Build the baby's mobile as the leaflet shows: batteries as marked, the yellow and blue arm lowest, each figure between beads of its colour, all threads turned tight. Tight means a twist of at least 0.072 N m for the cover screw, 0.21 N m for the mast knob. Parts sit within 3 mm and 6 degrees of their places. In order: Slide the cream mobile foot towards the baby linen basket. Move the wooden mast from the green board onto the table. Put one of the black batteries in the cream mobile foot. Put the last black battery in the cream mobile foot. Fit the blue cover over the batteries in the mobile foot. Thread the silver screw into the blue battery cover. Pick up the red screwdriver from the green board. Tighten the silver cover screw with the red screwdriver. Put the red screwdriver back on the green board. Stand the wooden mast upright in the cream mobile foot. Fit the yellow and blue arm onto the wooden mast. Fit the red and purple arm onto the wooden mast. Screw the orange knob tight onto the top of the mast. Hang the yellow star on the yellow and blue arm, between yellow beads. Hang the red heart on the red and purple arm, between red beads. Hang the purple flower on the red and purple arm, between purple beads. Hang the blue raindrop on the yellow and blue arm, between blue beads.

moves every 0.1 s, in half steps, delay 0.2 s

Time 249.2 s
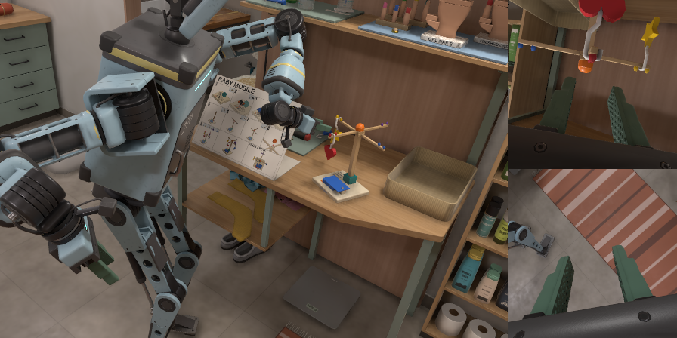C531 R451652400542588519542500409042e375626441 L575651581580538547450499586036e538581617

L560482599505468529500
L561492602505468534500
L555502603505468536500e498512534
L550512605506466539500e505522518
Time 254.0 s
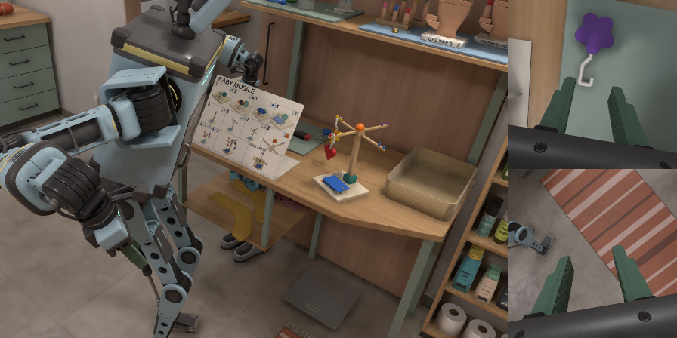C531 R461652410541588522547500412042e383626447 L504697704484598514564500576036e441618706

hold
hold
hold
hold
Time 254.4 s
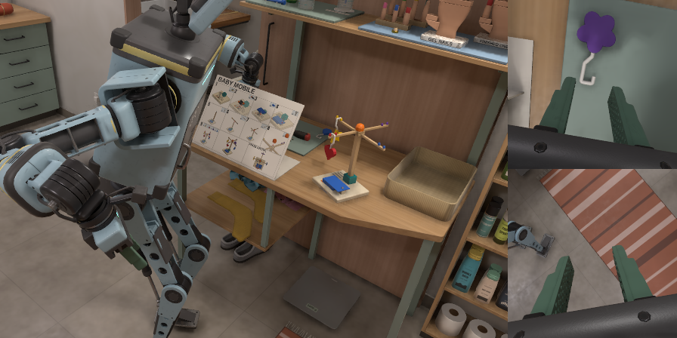C531 R461652410541588522547500412042e383626447 L504698704484598514564500576036e441618706

hold
L500508500506500509500
L500514500515500517500
L500526500524498529500
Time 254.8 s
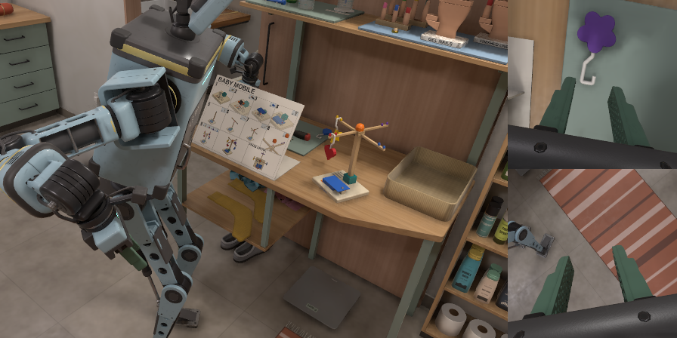C531 R461652410541588522547500412042e383626447 L504697704484598514564500576036e441618706

L497534501532498539500
L498538499538498545500
L499538497536498544500
L501538498528500534500
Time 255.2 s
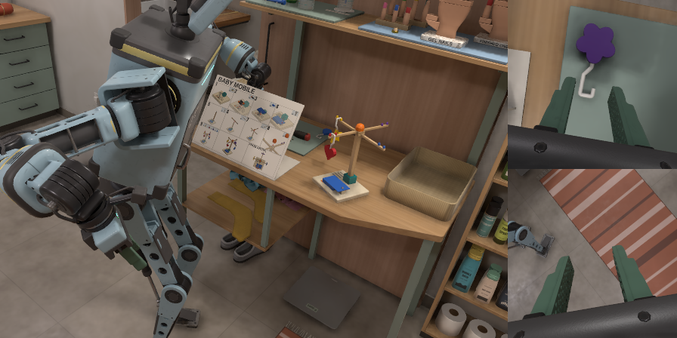C531 R461652410541588522547500412042e383626447 L503704704461586533564500577036e466618708

L500538500518500523500
L498536499510500511500
L498534499
L500526500
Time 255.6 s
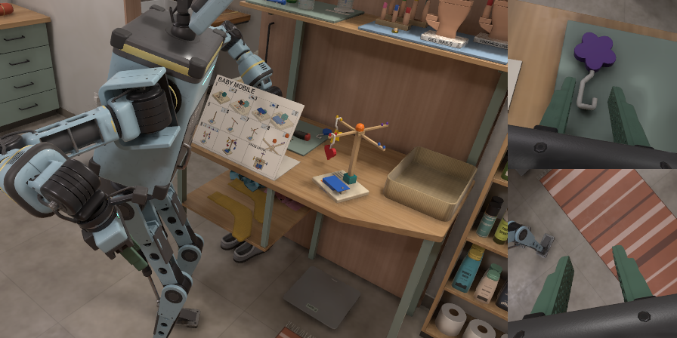C531 R461652410541588522547500412042e383626447 L503712704443567547563500578036e486622703

L500518500
hold
hold
L502504501
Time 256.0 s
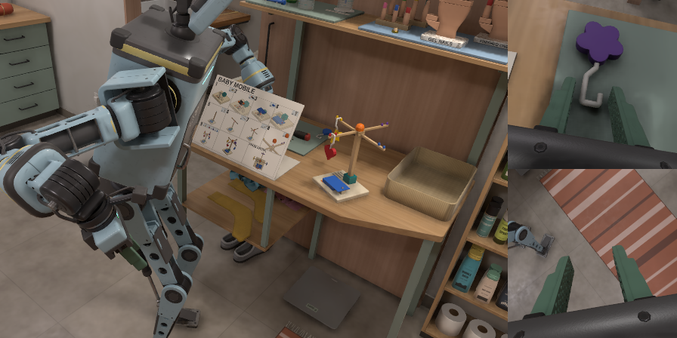C531 R461652410541588522547500412042e383626447 L503717704442567547563500577036e489624702

hold
L499504502498500499492
L499504502
L499504502500500500492
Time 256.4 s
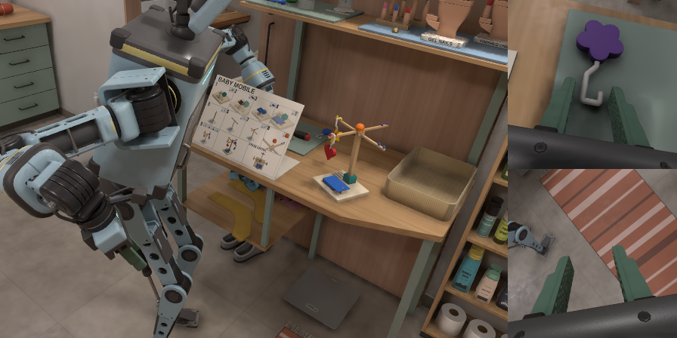C531 R461652410541588522547500412042e383626447 L503717704442567547563500577035e489624702

hold
L500504500498500499492
hold
L500504500499500497492
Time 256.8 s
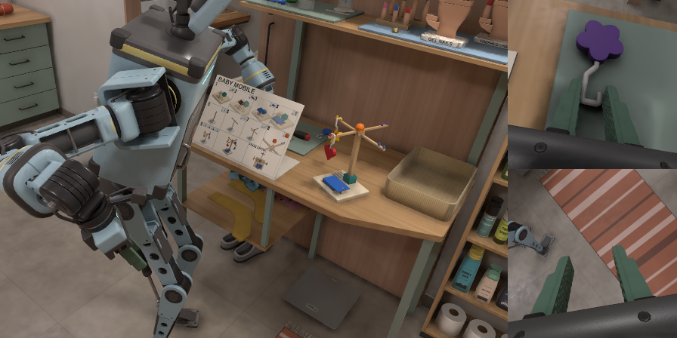C531 R461652410541588522547500412042e383626447 L503717704442566547563500577023e489624702

L500498500
L500488500
L502468501500498500500
L508454495497496501500
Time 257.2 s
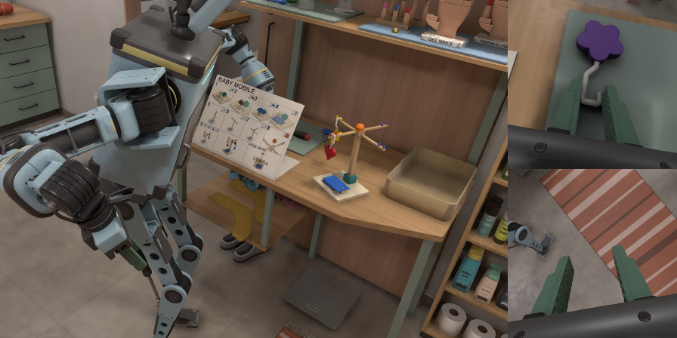C531 R461652410541588522547500412042e383626447 L503716704443567547563500577023e488623703

L522456483491484504500
L542468467485470505500
L568486453482456505500
L588500442483448504500
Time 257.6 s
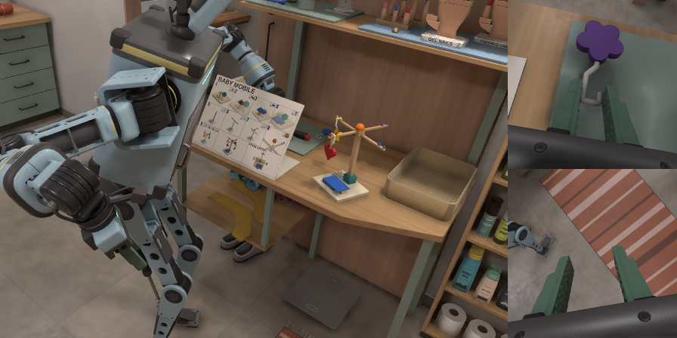C531 R461652410541588522547500412042e383626447 L505709702440568542559503581023e485621704

L603504437488446500500
L607500439495450497500
L609492443504456493500
L607486449514460490500
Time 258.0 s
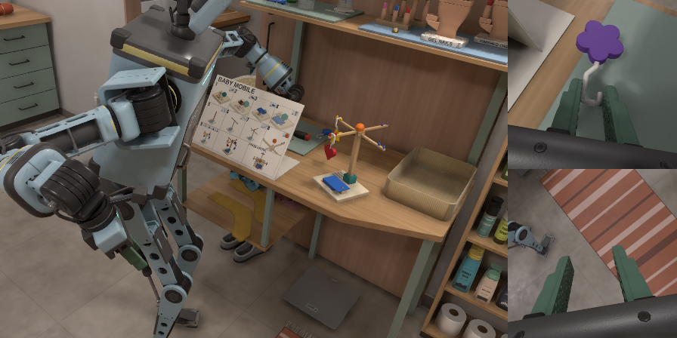C531 R461652410541588522547500412042e383626447 L523707691428569510527514595023e501624697

L610480453522466488500e566498444
L609474455528470485500
L609470458535474482500
L607466461539476480500
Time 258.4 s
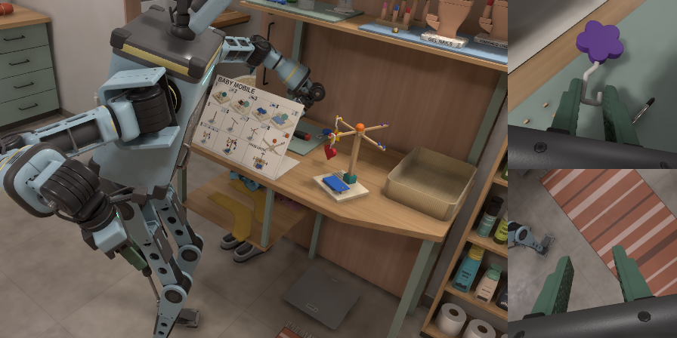C531 R461652410541589522547500412042e383626447 L550704678434575495495502600023e519627682

L603460461543480477500
L601454460545482477500
L598450460549484474500
L595444458553488472500
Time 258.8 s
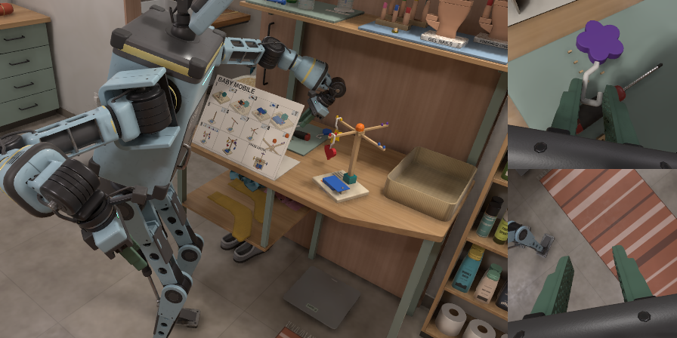C531 R461652410541588522547500412042e383626447 L570697671445583505478479595023e528624672

L588438454554492467500
L581432450553494465500
L573426444551498464500
L566422440549500463500
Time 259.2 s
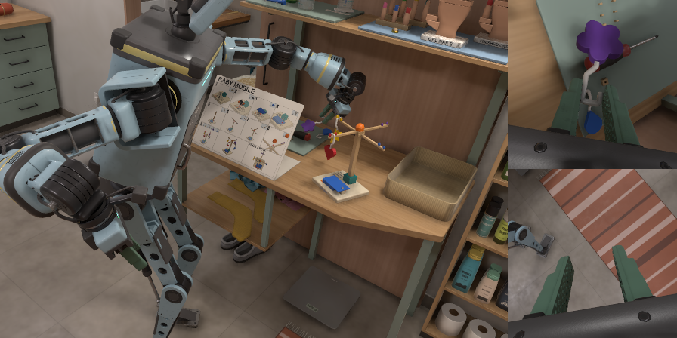C531 R461652410541588522547500412042e383626447 L593683660464586537459450576023e539616650

L556418434546506460500
L545418429543510458500
L533414424537512460500e499444452
L524416421530516460500
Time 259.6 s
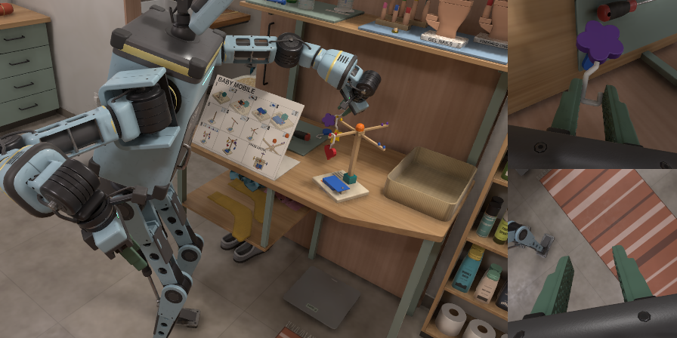C531 R461652410541588522547500412042e383626447 L606666646489574566444440557023e542607637

L515416415524518461500
L507420410521520463500
L499424407516524463500
L491428405512526465500
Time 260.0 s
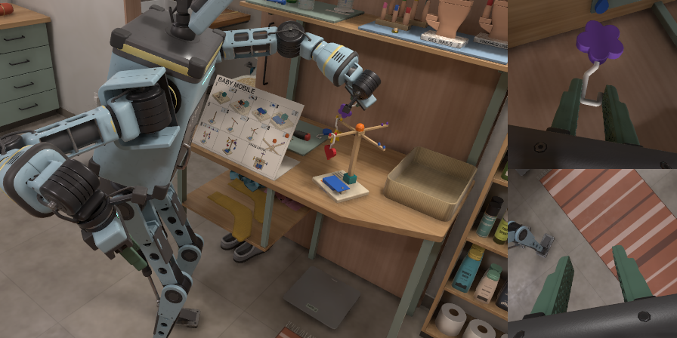C531 R461652410541588522547500412042e383626447 L610650631515559579434446552023e541597630

L484436402507526467500
L477446398504528467500
L470460394499528468500
L463474394494528472500
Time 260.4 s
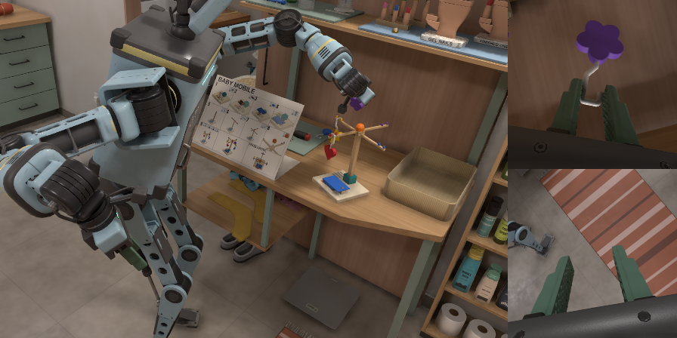C531 R461652410541588522547500412042e383626447 L608633607547542577432462562023e538584622

L454494396489528476500e490480468
L448514399484526480500e492490467
L444536406481522486500
L443554414479520489500
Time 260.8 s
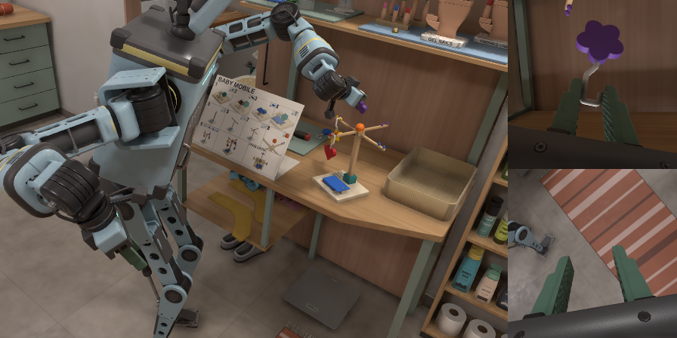C531 R461652410541588522547500412042e383626447 L600628587568535565439477576023e536580617

L446570428478516493500
L452570441479512496500
L463558460484506499500
L475540475490504501500
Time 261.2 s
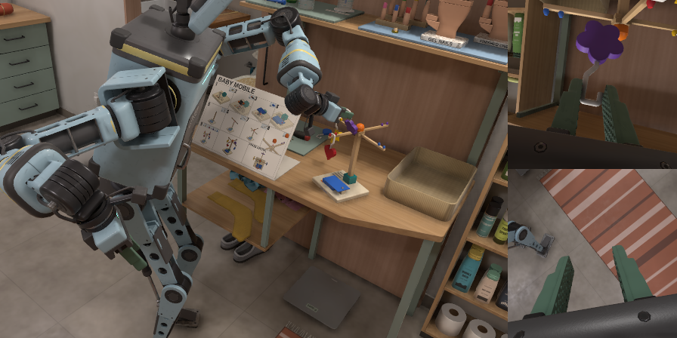C531 R461652410541588522547500412042e383626447 L587641567580537547451497587023e537587609

L489520488494502501500
hold
hold
hold
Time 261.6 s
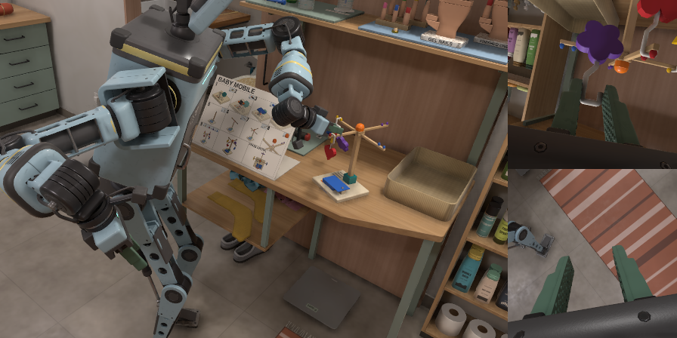C531 R461652410541588522547500412042e383626447 L582648562581541542453503588023e538590607

L510492506503500495500
L519484514506500487500
L533472526510500480500
L547464534513498475500
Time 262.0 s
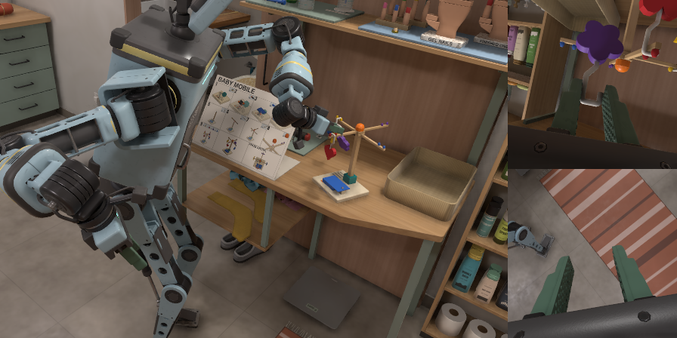C531 R461652410541588522547500412042e383626447 L584646564583536542454503589023e538589608

L557460538514498474500
L560466540512500477500e496484510
L562478541509500486500
L563490542504500493500
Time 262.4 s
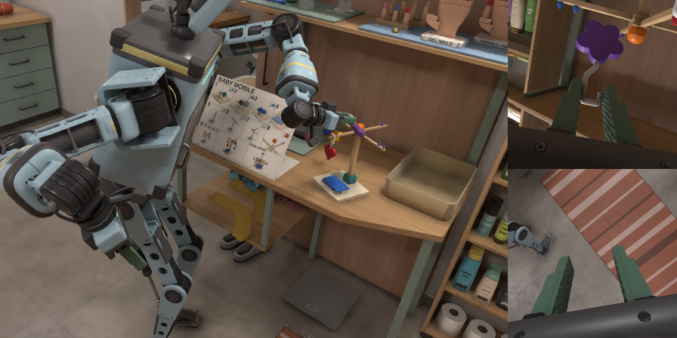C531 R461652410541588522547500412042e383626447 L594640570587519545453503588023e537588609

L566498542500500500500
L567504540498500503500
L567510540494500510500
L564518538490502520500
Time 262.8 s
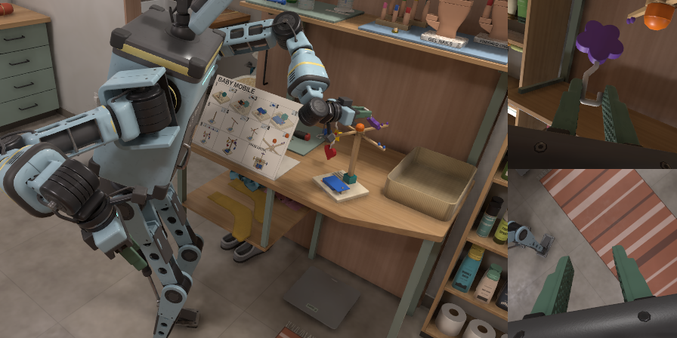C531 R461652410541588522547500412042e383626447 L610638580587515546453503588023e538588615

L564526538485502528500
L561532538481502533500
L559538535479502537500
L555546530479502541500
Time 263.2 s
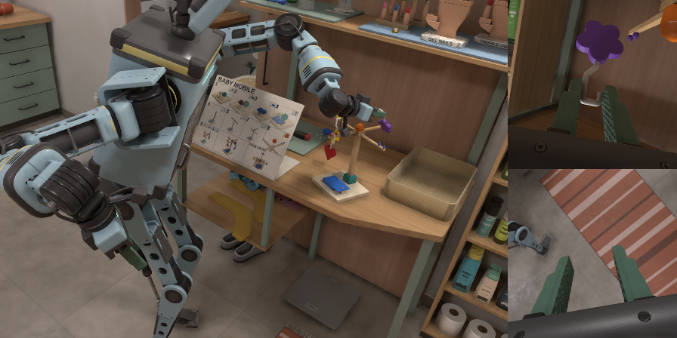C531 R461652410541588522547500412042e383626447 L624643588583536543453503588023e540591623

L550550526478502543500
L543548525476502542500
L532536517481502530500
L520524510487502520500
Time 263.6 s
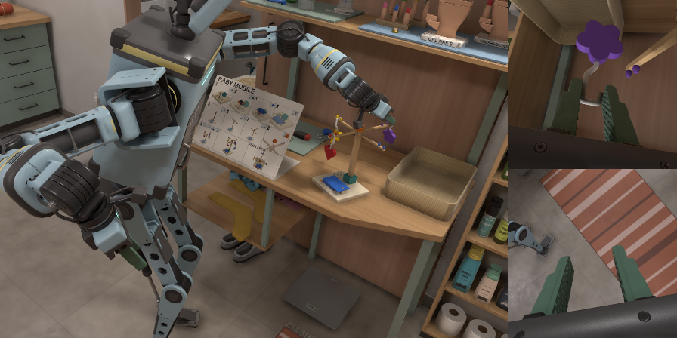C531 R461652410541588522547500412042e383626447 L635653594567566534453503588023e542599625

L508512503495502511500
L502504501
hold
hold
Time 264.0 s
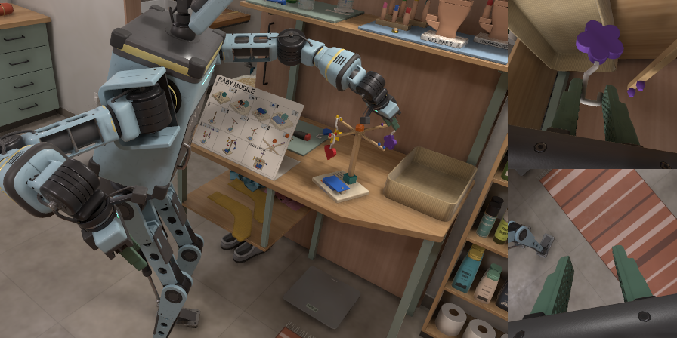C531 R461652410541588522547500412042e383626447 L637657595560574529454503589023e543603624

L500498507
L501498517502498501500
L499500528
L498500534502500504500
L496500533
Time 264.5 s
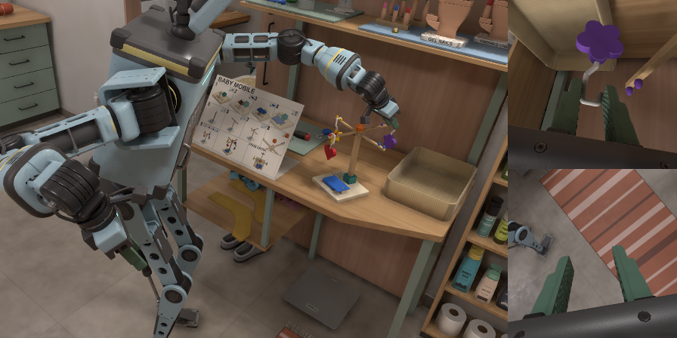C531 R461652410541588522547500412042e383626447 L638656598560574530453502588023e542603626

L492500528
L489502521e497486524
L490504520
L491508514
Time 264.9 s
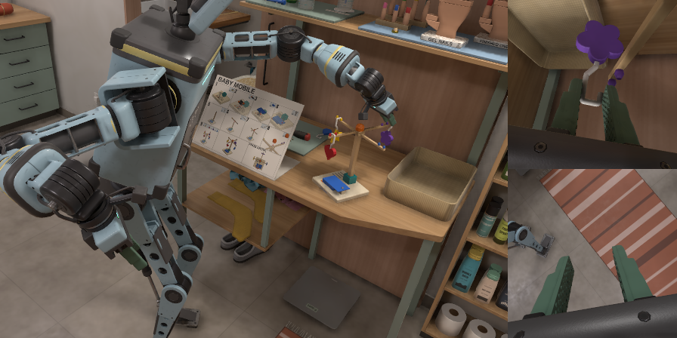C531 R461652410541588522547500412042e383626447 L636657604559575531453501588023e542601632

L492514509
L492514505
L493514503
L494516501
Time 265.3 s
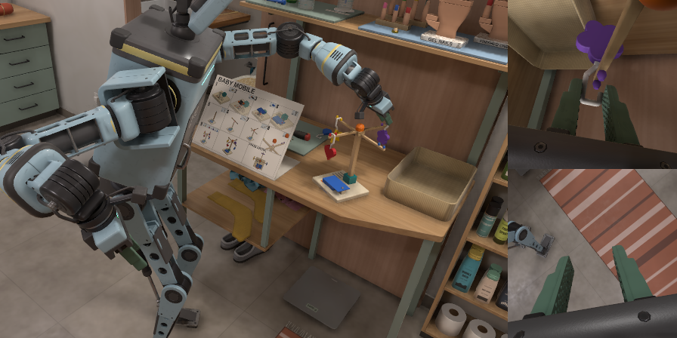C531 R461652410541588522547500412042e383626447 L634659607559575530453501588023e541600635

L497516501
L499514502
L500508500
hold
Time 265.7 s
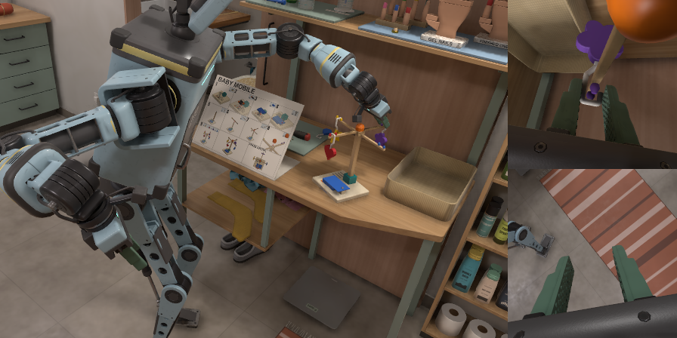C531 R461652410541588522547500412042e383626447 L633662607559575531453501588023e542601635

L500500500502500501513
L500500500
hold
hold
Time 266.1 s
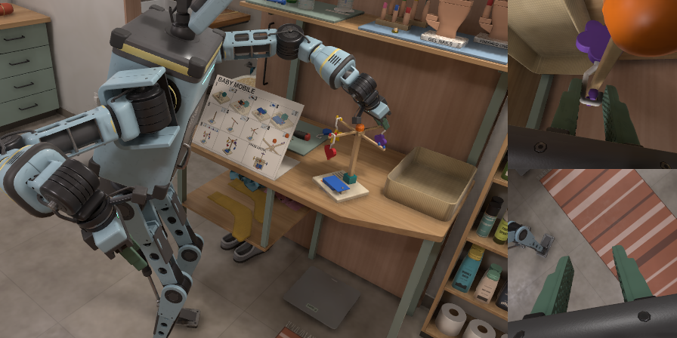C531 R461652410541588522547500412042e383626447 L633663608558575531453500588036e542602635

hold
hold
hold
L497494498
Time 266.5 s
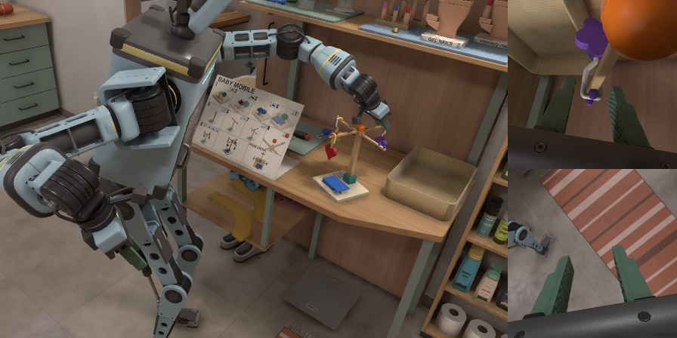C531 R461652410541588522547500412042e383626447 L633663607558575531453500588036e542602635

L492486497501500498500
L487474494500500496500
L480466490503500492500
L467460481508500484500
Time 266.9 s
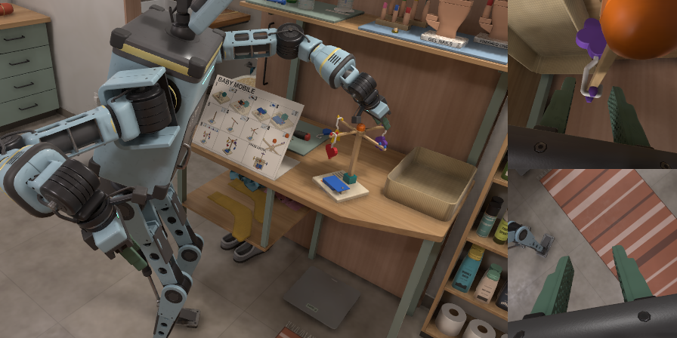C531 R461652410541588522547500412042e383626447 L632661607559574531453500588036e541600636

L454456476513500475500
L441458470513500475500
L430464465512500481500e489456495
L424472464e488458493
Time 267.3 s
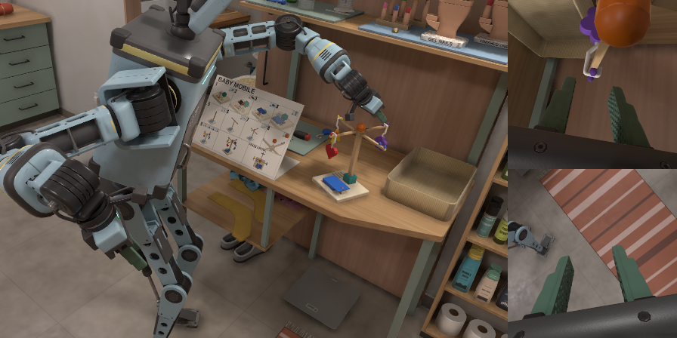C531 R461652410541588522547500412042e383626447 L624652603569563536453501588036e539591639

L418478465499498502500
L417478467495498508500
L414484467494500513500
L415482466494500513500
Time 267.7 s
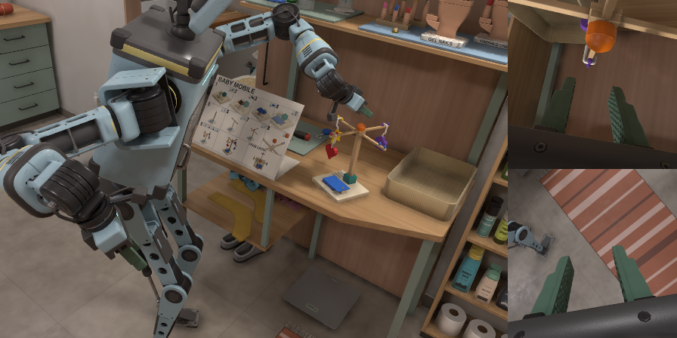C531 R461652410541588522547500412042e383626447 L609646596572558538453501588036e537585639

L415482463494500513500e488472497
L415482463493500515500e488472493
L416480464494500513500e489474491
L417486467494498513500e491478487
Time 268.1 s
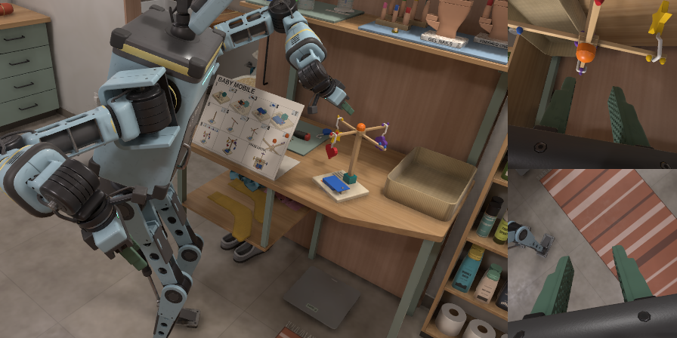C531 R461652410542588522547500412042e383626447 L588642588566566534454501589036e533577639

L425482469494498510500
L442488475496500510500
L463494484498500506500
L482498491498500503500
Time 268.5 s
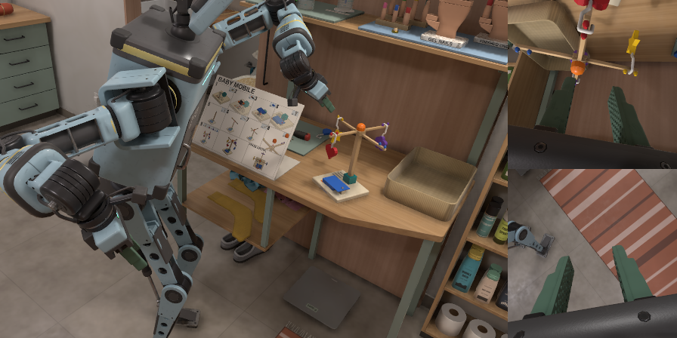C531 R461652410541588522547500412042e383626447 L571638582561573532453501588036e532573637

hold
hold
hold
hold
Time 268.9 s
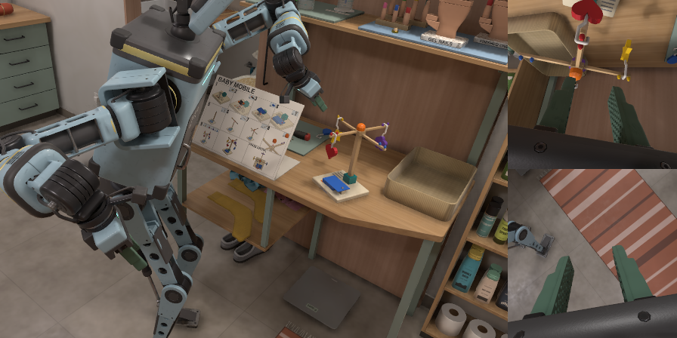C531 R461652410541588522547500412042e383626447 L568637580560574531453500588036e531573636

hold
hold
L501500498
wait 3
B500500502
B500500507
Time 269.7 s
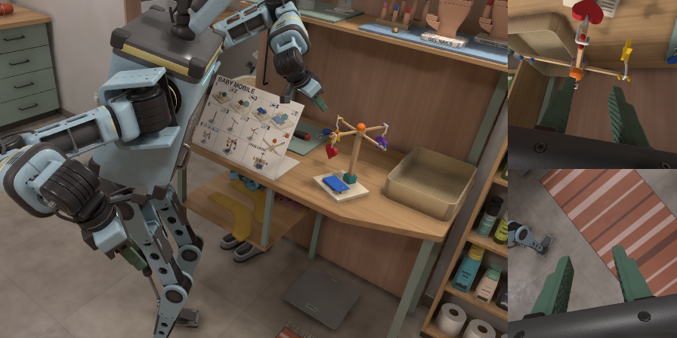C531 R461652410541588522547500412042e383626447 L568637580559574531453500588036e532573636

B501500514
B501499522
B502499529
L500500500 B502499536
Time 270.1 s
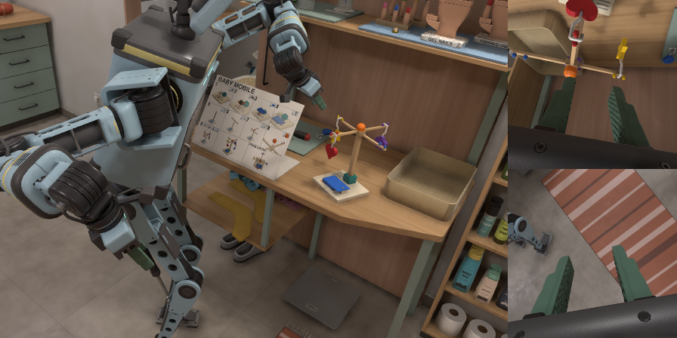C531 R467652410541588523550500414042e388626444 L567637585558574533450500586036e529573639

B502500543
B502500550
B503499556
B504499561
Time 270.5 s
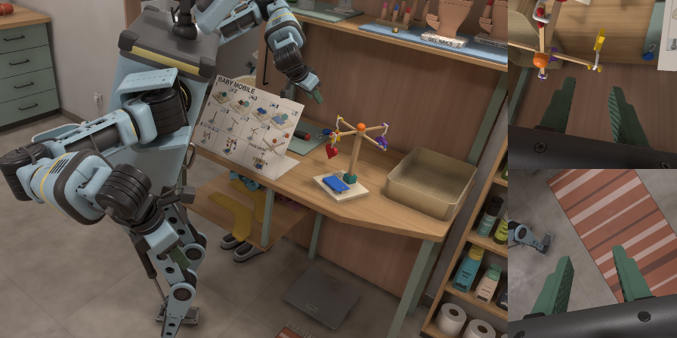C531 R487652414537588528561500421042e404626438 L565637600554574541439500579036e519573649

B504499566
B504499570
B504499575
B504499578
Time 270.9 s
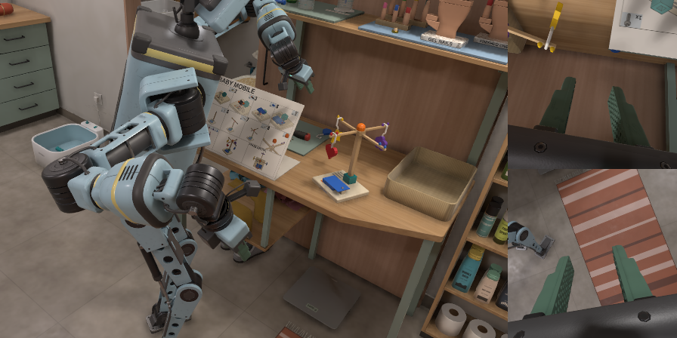C531 R517652424531588535575500434042e431626431 L557637622545574550425500566036e503573661

B504499581
B504499582
B504499584
B504498583
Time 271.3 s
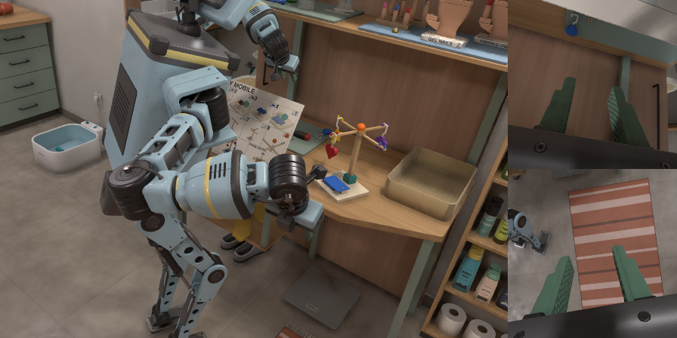C531 R546652442523588541587500451042e456626430 L543637643533574558413501549036e486573669

B505498583
B505499583
B504499582
B504499579
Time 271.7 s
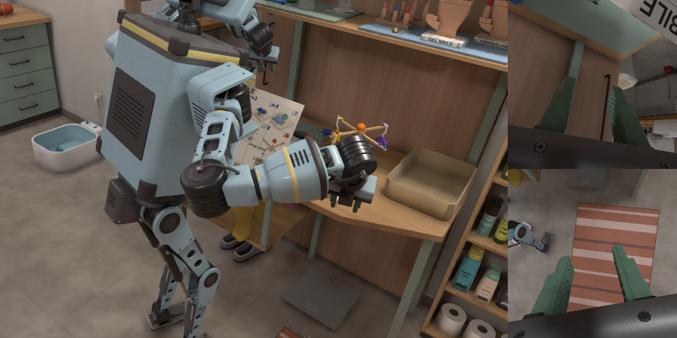C531 R579652474510588545598500478042e500626439 L519637666515574565402501522036e453573675

B504499576
B504499572
B504499569
B503499564
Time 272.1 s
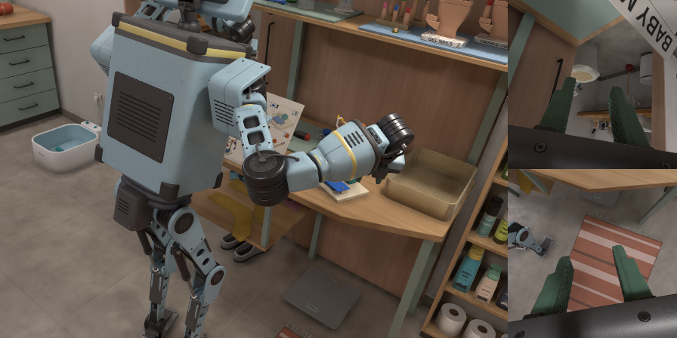C531 R597652507500588547600500501042e528626455 L495637680500574567400501499036e428573673

B503499558
B503499552
B502499546
B502500540
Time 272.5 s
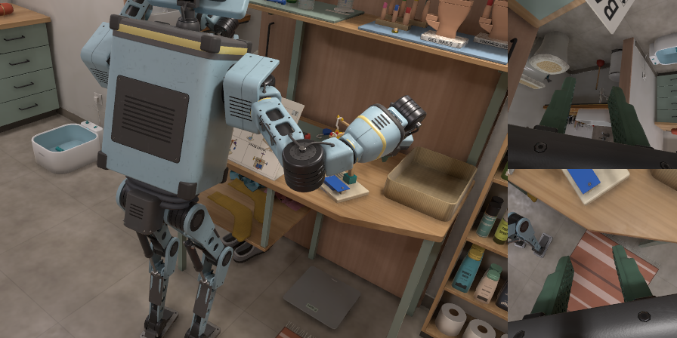C531 R605652531492588546599500517042e544626467 L477637686489574566401501483036e414573669

B502500533
B502499526
B501499518
B500500511
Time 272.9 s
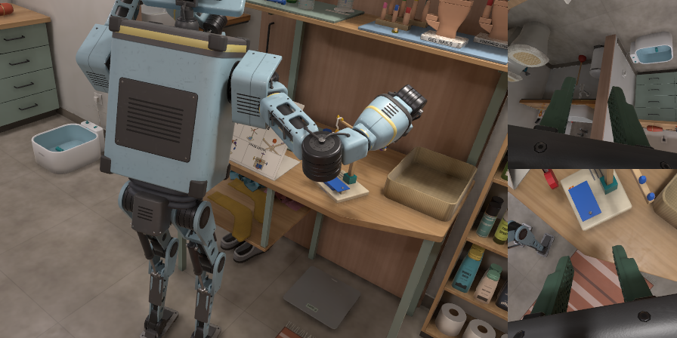C531 R608652549487589545596500528042e556626479 L463637688482574564404501472036e402573664

hold
hold
hold
hold
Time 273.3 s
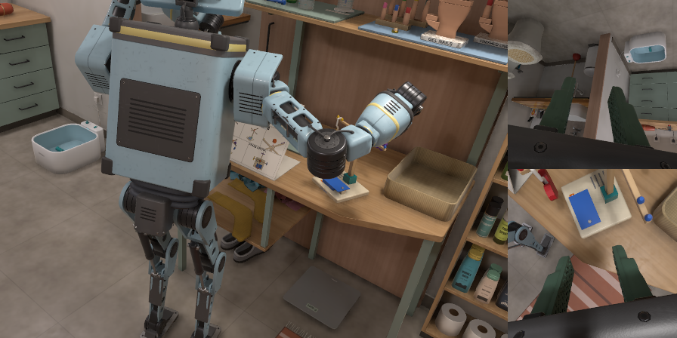C531 R609652554486588544595500531042e559626483 L460637688480574564405500469036e398573662

hold
hold
R504492517504496498495
R510482537509490494500
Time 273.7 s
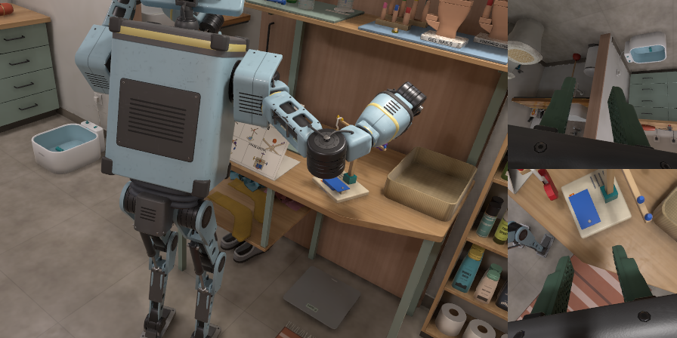C531 R609652554486588545595500531042e559626483 L460637688480574564405500469036e398573662

R516472564516484489500
R519464590524478484500e549514535
R520464607527474484500e557518545
R519470616530474483500e558514551
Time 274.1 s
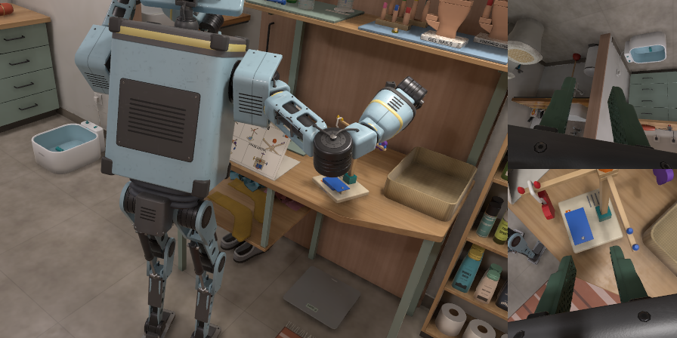C531 R612647567487584553591488541037e566628488 L460637688480574564405500469036e398573662

R518480622531476484500e556512554
R515484623531476484500e551510554
R512496621530474483500e549504554
R508506619527474484500e546500555
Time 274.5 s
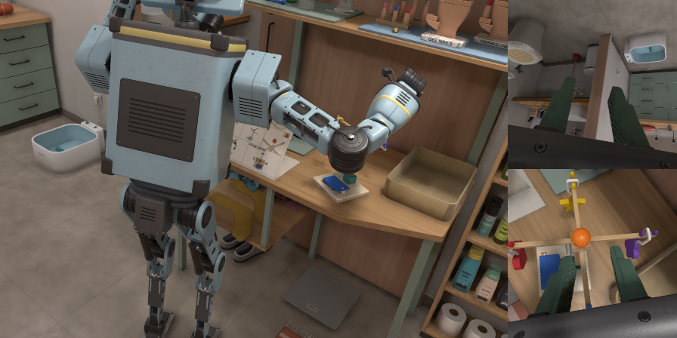C531 R616641592485572567579468552037e579630500 L460637688480574564405500469036e398573662

R504518618522474481500e548492559
R500532613516474479500e543484563
R493542609507472478500
R488556601498470477500
